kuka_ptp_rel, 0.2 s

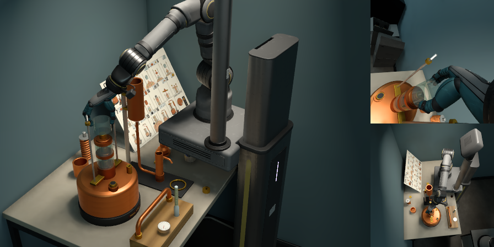R joints -67 7 16 107 -37 43 62, 184 438 1075, 0 -1 -100, 74 67 0, 49, tips 12 9 104, 18 70 105, 4 72 105. Torso joints 576. Base. Camera -757 1298 1841, 50 -69 -53, -81 -59 0

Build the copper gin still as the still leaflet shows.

PTP_REL {A1 -1.03, A2 1.06, A3 0.17, A4 -0.51, A5 -2.83, A6 1.51, A7 1.85}
GRIP(34.8)
